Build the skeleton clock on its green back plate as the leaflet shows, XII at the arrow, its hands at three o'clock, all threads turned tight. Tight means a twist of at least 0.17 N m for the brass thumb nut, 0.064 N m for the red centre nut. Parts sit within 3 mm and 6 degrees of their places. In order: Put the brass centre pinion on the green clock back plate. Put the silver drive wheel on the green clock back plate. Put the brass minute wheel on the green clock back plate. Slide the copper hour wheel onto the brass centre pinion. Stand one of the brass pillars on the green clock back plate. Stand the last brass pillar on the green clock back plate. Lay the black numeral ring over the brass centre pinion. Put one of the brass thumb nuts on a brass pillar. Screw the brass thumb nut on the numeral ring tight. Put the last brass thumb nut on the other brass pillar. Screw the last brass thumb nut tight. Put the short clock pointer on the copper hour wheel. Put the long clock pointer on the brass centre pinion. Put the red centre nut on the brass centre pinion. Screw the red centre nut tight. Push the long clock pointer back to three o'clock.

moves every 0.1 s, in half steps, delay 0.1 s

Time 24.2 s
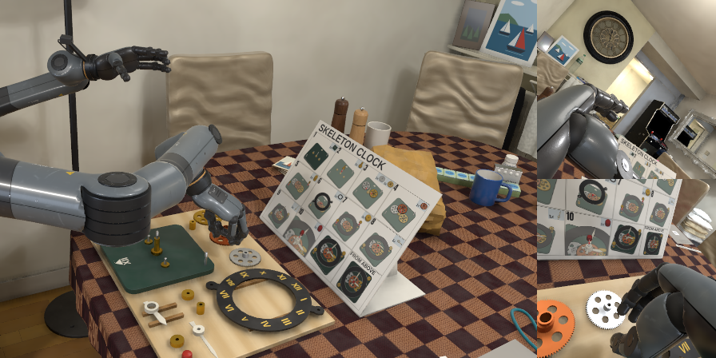C526 R494665510501599516597503477022t517527623i525565624m506566624r487540566e458602420 L436595576577504436438529427096t517513622i529394623m506393625r482393621e307644584

R530512508490484499500
R529512506491484501500
R525512506494488501500
R522510506494490501500
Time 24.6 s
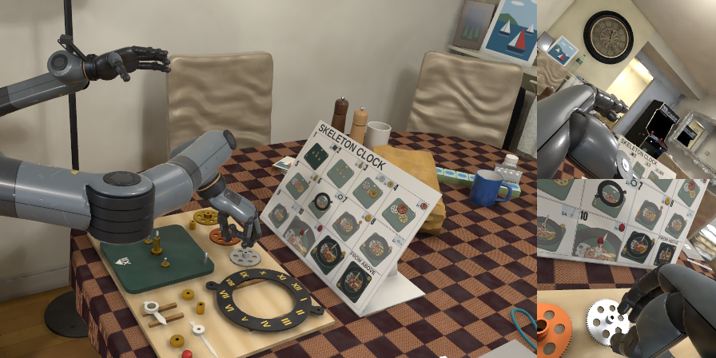C526 R500668512499600509599502489024t517527624i525567625m506567625r487540567e459603423 L436595576577504436438529427096t517513622i529394623m506393625r482393621e307644584

R518510503495490499500
R514510504496492500500
R508510502
R505508501500498500500
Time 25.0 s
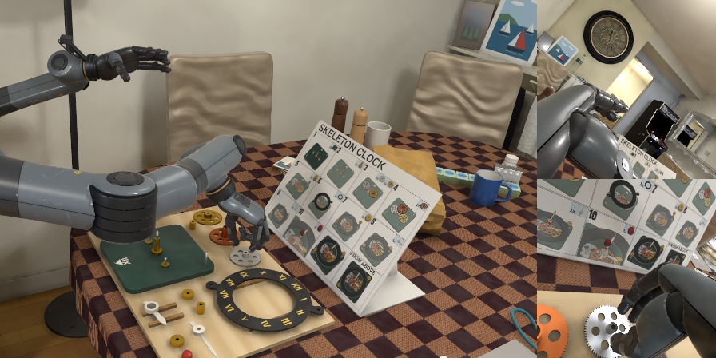C526 R504670513498600505600502496024t517527624i525567625m506567625r487540567e460604425 L436595576577504436438529427096t517513622i529394623m506393625r482393621e307644584

R504506500499498498500
R502504499
hold
hold
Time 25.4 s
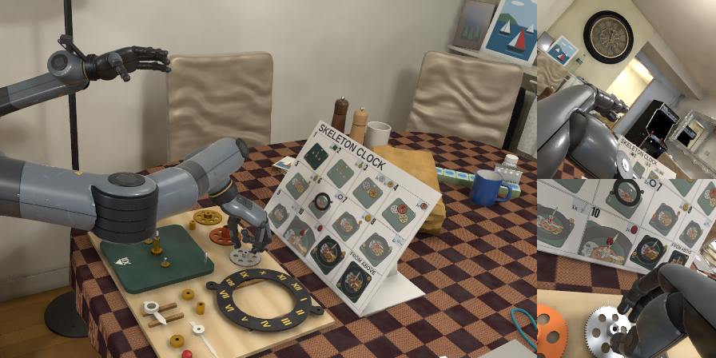C526 R505672513499600504600502497024t517527624i525567625m506567625r487540567e460605426 L436595576577504436438529427096t517513622i529394623m506393625r482393621e307644584

hold
R498506501
R499512503501500502500
R499520503
R499522503
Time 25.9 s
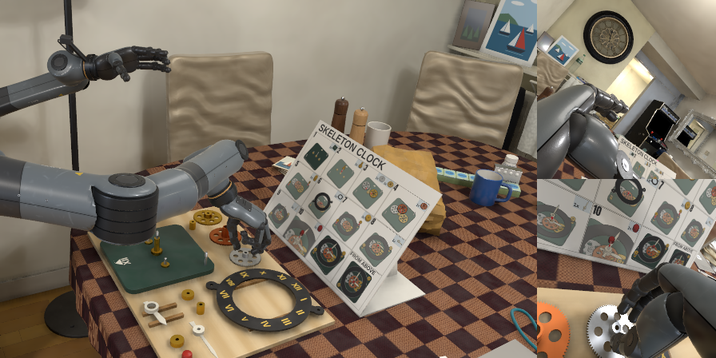C526 R505673513498600505600502497024t517527624i525567625m506567625r487540567e460605426 L436595576577504436438529427096t517513622i529394623m506393625r482393621e307644584

R498518501
R500512500
hold
Rm500501500
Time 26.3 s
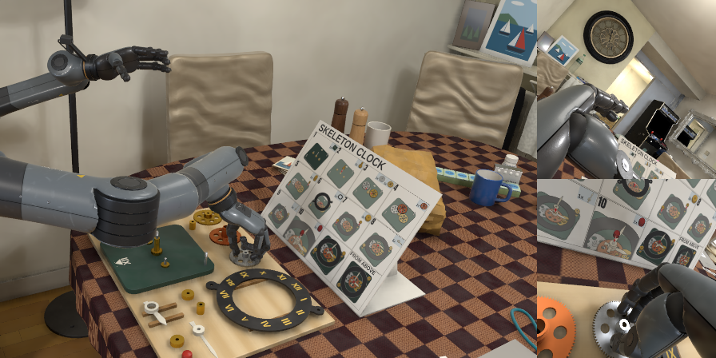C526 R505677514498600505600502497024t517527624i525567625m506566624r487540567e460607427 L436595576577504436438529427096t517513622i529394623m506393625r482393621e307644584

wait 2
R500502500t500505500i500495500m500496500
hold
R500500500t500505500i499495500m500496500
Rt500505500i499494500m500496500
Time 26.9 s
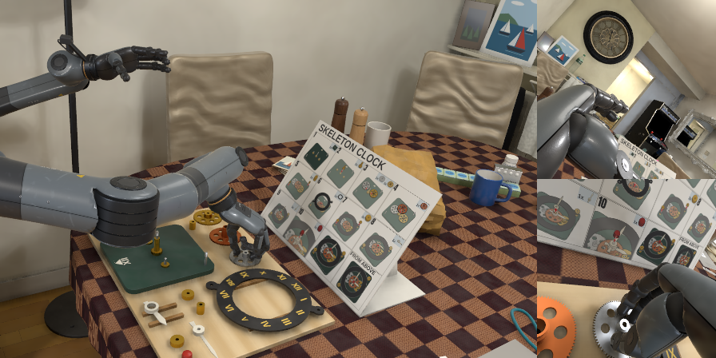C526 R505677514498600505600502497018t517529624i525564625m506564624r487540567e460607427 L436595576577504436438529427096t517513622i529394623m506393625r482393621e307644584

Rt500505500i499495500m500496500
Rt500505500i499494500m500496500
Rt500505500i500499500m500495501
Rt500501499m500495500
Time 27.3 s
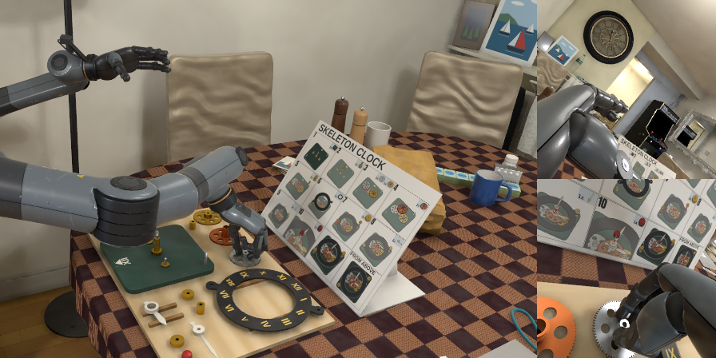C526 R505676514498600505600502497009t516534624i525559625m506559624r487540567e460607427 L436595576577504436438529427096t517513622i529394623m506393625r482393621e307644584

Rt500503499i500496499m500499500
Rt501507498i499494498m500499498r500500499
Rt501511497i499493498m500498498r500500497
hold
Rt501507498i500496499m500498499r500500497
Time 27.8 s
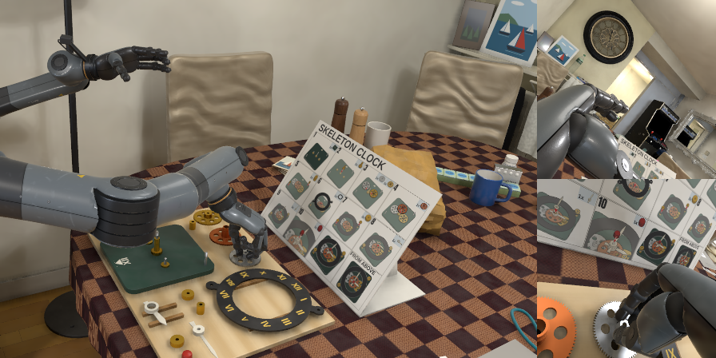C526 R505676514498600505600502497006t516535624i524557625m506557624r487540566e460607427 L436595576577504436438529427096t517513622i529394623m506393625r482393621e307644584

Rr500500497
R500496500r500500497
R499488498r500500497
R492472495
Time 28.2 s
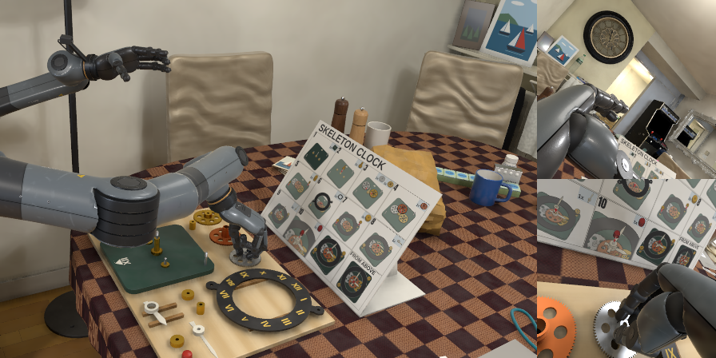C526 R505676514498600505600502497006t516535624i524557625m506558624r487540561e460607427 L436595576577504436438529427096t517513622i529394623m506393625r482393621e307644584

R482458492500502500500
R466446485500504500500i500495498r500501499
R449442477500504500500t501507498m500497499
R433450470501506502500t501508498i500494498r500501499
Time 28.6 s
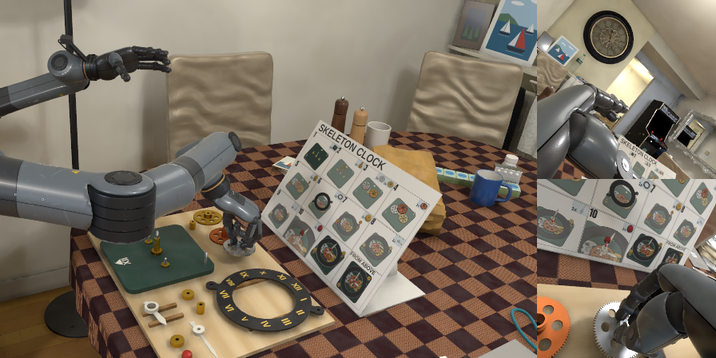C526 R500667511498600505600502495005t516536624i524557625m506558624r487541560e459603424 L436595576577504436438529427096t517513622i529394623m506393625r482393621e307644584

R420464463499506503500t501509498r500501498
R410482458498506501500
R406496455498506501500r500501498
R407508457498506501500
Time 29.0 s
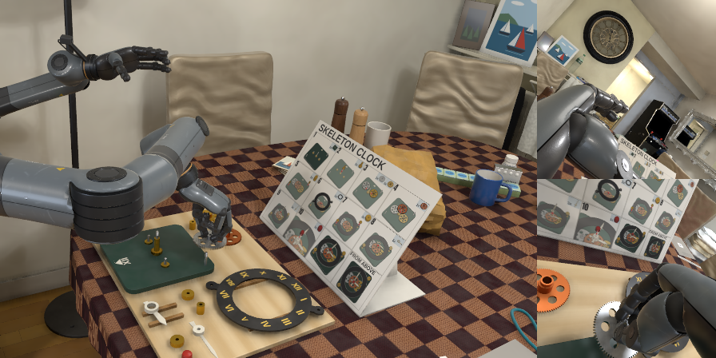C526 R482661503498600505600502491005t516536624i524557625m506558624r487542558e457598415 L436595576577504436438529427096t517513622i529394623m506393625r482393621e307644584

R414516460498506501500
R431522469499506503500
R449524477499504503500
R471522487
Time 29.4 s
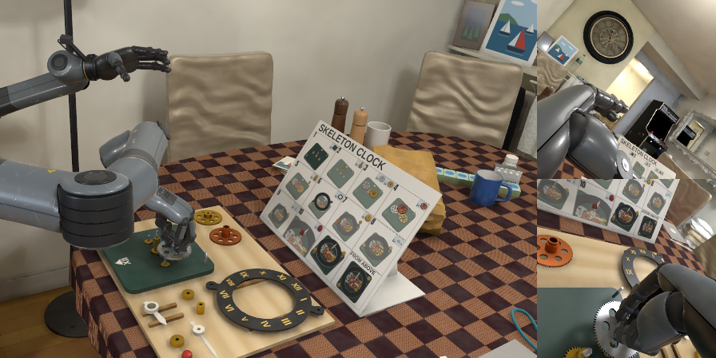C526 R466664495498600505599502487005t516536624i524557625m506558624r486543557e455597409 L436595576577503436438529427096t517513622i529394623m506393625r482393621e307644584

R485516495
R495506499
hold
R499500498
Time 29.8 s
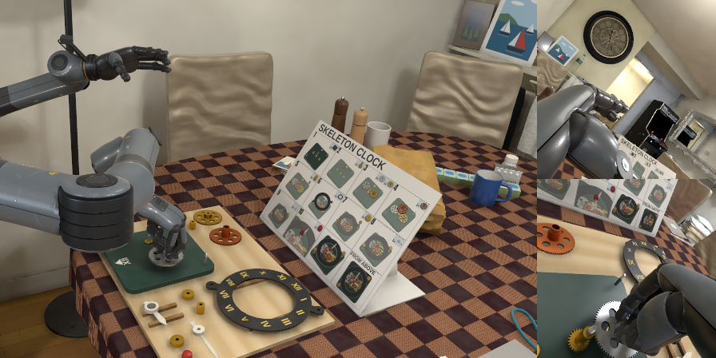C526 R463667494498600504599503487005t516536624i524557625m506558624r486543557e455598409 L436595576577504436438529427096t517513622i529394623m506393625r482393621e307644584

hold
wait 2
R498500501501500497500
R498504501502500496500
R498508501501500497500
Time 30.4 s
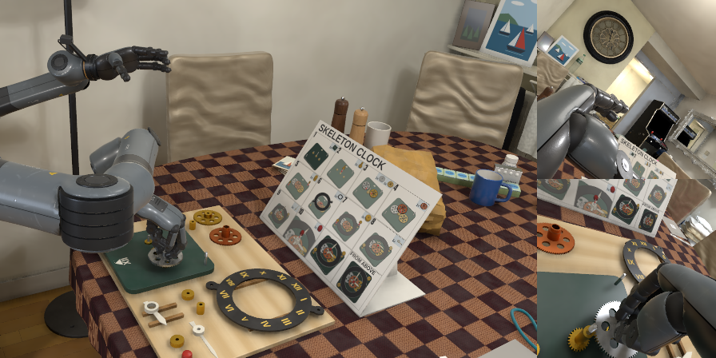C526 R463667494499600505599502487005t516536624i524557625m506558624r486543557e455598409 L436595576577504436438529427096t517513622i529394623m506393625r482393621e307644584

R498510501501500497500
R498508501
R500506500
hold
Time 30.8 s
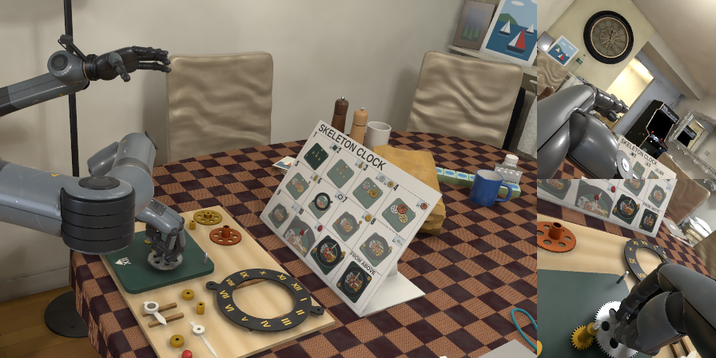C526 R463669494500600505599501487005t516536624i524557625m506558624r486543557e455599410 L436595576577504436438529427096t517513622i529394623m506393625r482393621e307644584

hold
hold
R500502500
R500504500
R500508500
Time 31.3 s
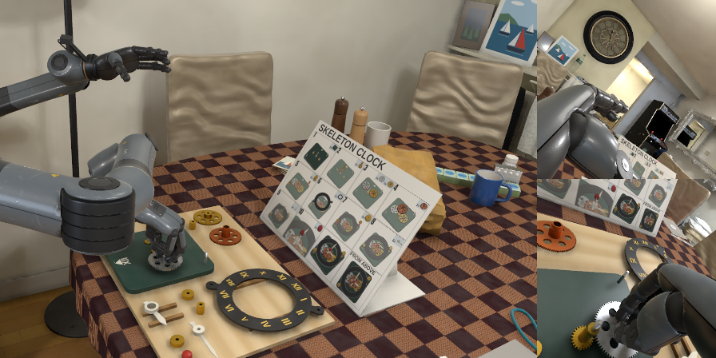C526 R463670494500600505599501487005t516536624i524557625m506558624r486543557e455599410 L436595576577504436438529427096t517513622i529394623m506393625r482393621e307644584

R500510500
R500508500
hold
R499500498
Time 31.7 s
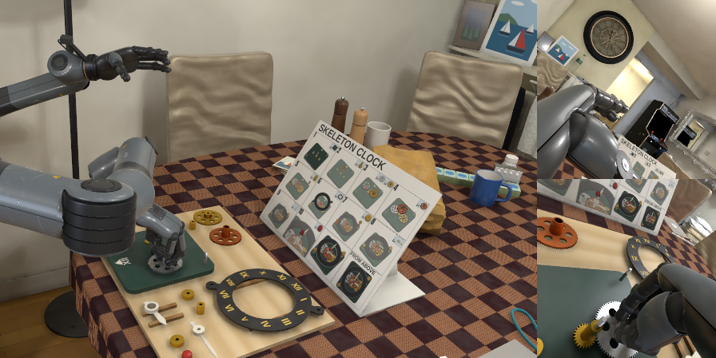C526 R463672494500600505599501487005t516536624i524557625m506558624r486543557e455600410 L436595576577504436438529427096t517513622i529394623m506393625r482393621e307644584

hold
R500500500
hold
R500500500t501506498i500496499
Rt500502500i500499500m500499500
Rt500499500i500501500m500501500
Rt500499500i500501500m500502500
Rt500498500i500502500m500502500
Rt500498500i500502500m500503500
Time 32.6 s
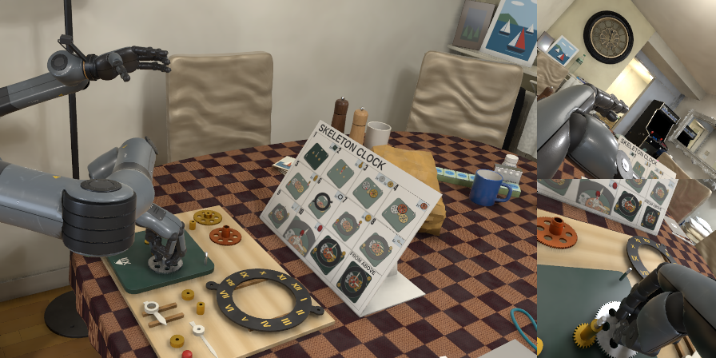C526 R463672494500600505599501487009t516534624i525559626m506559625r486543557e455600410 L436595576577504436438529427096t517513622i529394623m506393625r482393621e307644584

Rt500494500i501507500m500505500r500499501
Rt500491499i501508499m500507500r500499505
Rt500491499m500505500r500499505
Rt500495500i500503500r500499505
Rt501500500r500499505
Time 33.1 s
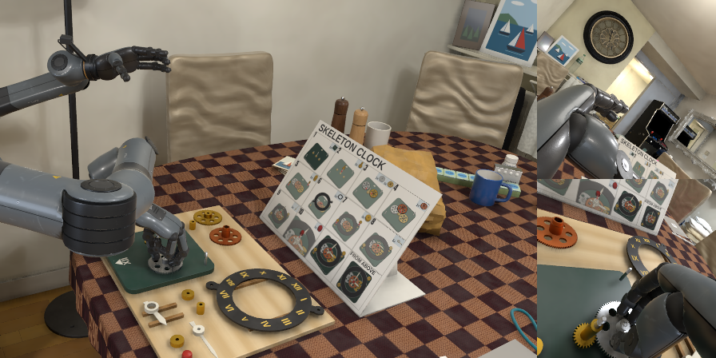C526 R463672494500600505599501487023t516526623i525567625m506566625r487541561e455600410 L436595576577504436438529427096t517513622i529394623m506393625r482393621e307644584

Rt500502500r500499504
Ri500499500r500500503
Rt500501500
Rr500500501
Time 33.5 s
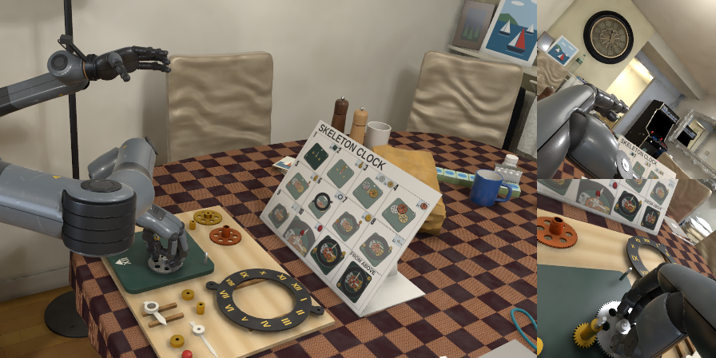C526 R463672494500600505599501487024t517527623i525567625m506567625r487540567e455600410 L436595576577504436438529427096t517513622i529394623m506393625r482393621e307644584

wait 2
R500492500t500498500i500502500m500502500
R500482500
R499468503
R501458509500498500500
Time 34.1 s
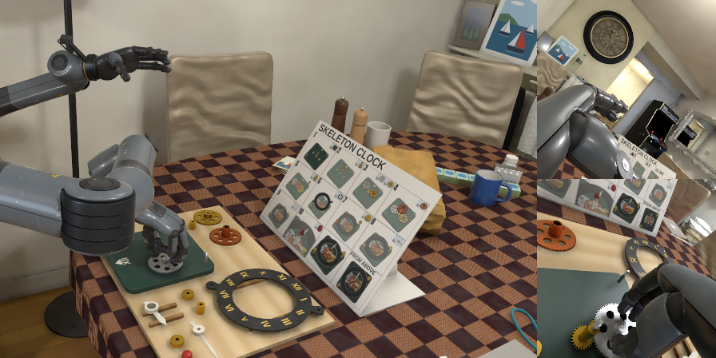C526 R463669494500600505599500487027t517525623i525568625m506568625r487540567e455599410 L436595576577504436438529427096t517513622i529394623m506393625r482393621e307644584

R508450525498494501500
R513446546498488501500
R517454569500482500500
R525464585500480500500
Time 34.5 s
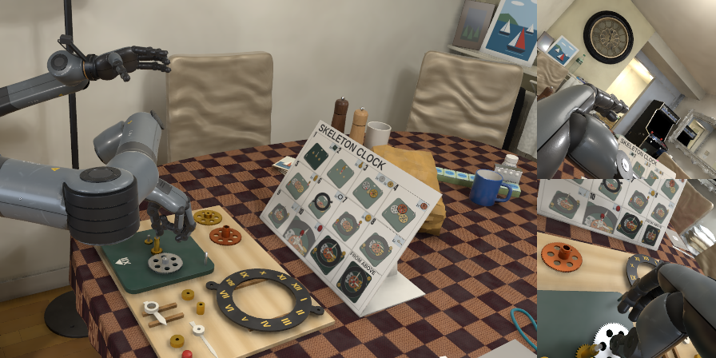C526 R465658501500600505600501493027t517525623i525569625m506569625r487540567e456597412 L436595576577504436438529427096t517513622i529394623m506393625r482393621e307644584

R528476599500478500500e519504575
R529488604500476500500
R529498608500476500500
R531504607501476502500
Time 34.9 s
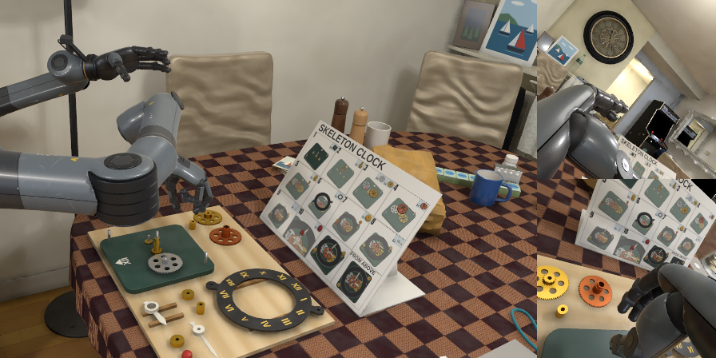C526 R471654522498600504599501510027t517525623i525569625m506569625r487540567e460598427 L436595576577504436438529427096t517513622i529394623m506393625r482393621e307644584

R529518601500476500500
R527532593502476499500
R523548582502478499500
R520558565502482499500
